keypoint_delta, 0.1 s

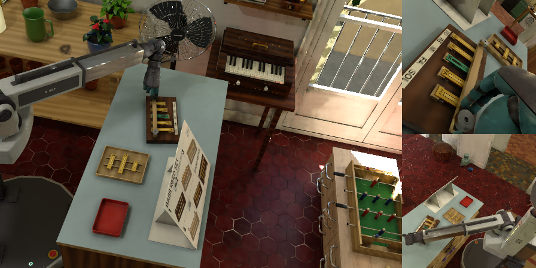R -12 1515 1529, 1 100 0, -3 0 -100, 33, tips 15 24 122, 24 71 123, 6 72 123, -8 31 78, -18 32 70. Base. Camera 1584, 11 75 65, 99 -14 0

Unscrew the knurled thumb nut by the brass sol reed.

R501499500497501494496500503t500500500i500500500m500500500r500500500l500500499
